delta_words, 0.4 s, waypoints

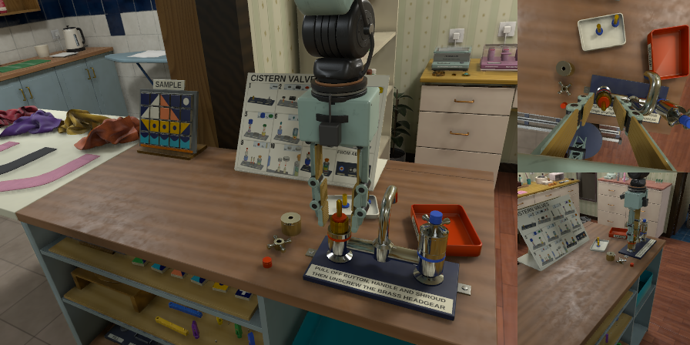R 112 426 621, 0 100 0, 90 0 -44, 51. Camera 1399, -5 46 89, 99 10 0

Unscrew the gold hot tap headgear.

R down 2 cw 1 close 27
